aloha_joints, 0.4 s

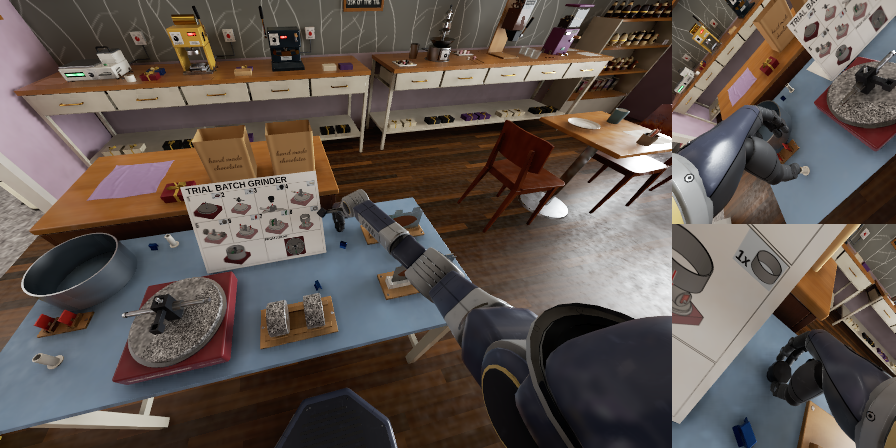R joints 12 54 -49 38 29 -46 15, 707 -160 33, 0 0 -100, 100 8 0, 31, tips 15 23 124, 24 69 125, 6 69 125, -10 40 60, -21 40 54. L joints 95 76 -57 68 90 -89 -45, 372 601 285, -2 -1 -100, -97 25 2, 52, tips 15 -14 125, 24 -80 125, 6 -80 125, -10 -40 66, -22 -39 60. Torso joints 631. Base. Camera 112 -15 692, 67 -15 -73, -21 -98 0
[1.657, 1.323, -0.996, 1.191, 1.576, -1.560, -0.787, 0.54, 0.015, -0.014, 0.125, 0.024, -0.080, 0.125, 0.006, -0.080, 0.125, -0.010, -0.040, 0.066, -0.022, -0.039, 0.060, 0.217, 0.946, -0.851, 0.662, 0.500, -0.806, 0.266, 0.32, 0.015, 0.023, 0.124, 0.024, 0.069, 0.125, 0.006, 0.069, 0.125, -0.010, 0.040, 0.060, -0.021, 0.040, 0.054, 0.631, 0.000, 0.000, 0.000]

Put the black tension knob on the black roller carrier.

[1.657, 1.324, -0.996, 1.191, 1.576, -1.561, -0.787, 0.54, 0.015, -0.014, 0.125, 0.024, -0.080, 0.125, 0.006, -0.081, 0.125, -0.011, -0.040, 0.066, -0.021, -0.038, 0.060, 0.247, 0.966, -0.859, 0.745, 0.510, -0.889, 0.269, 0.17, 0.017, 0.047, 0.117, 0.023, 0.058, 0.122, 0.005, 0.056, 0.121, -0.010, 0.042, 0.056, -0.021, 0.040, 0.052, 0.631, 0.000, 0.000, 0.000]
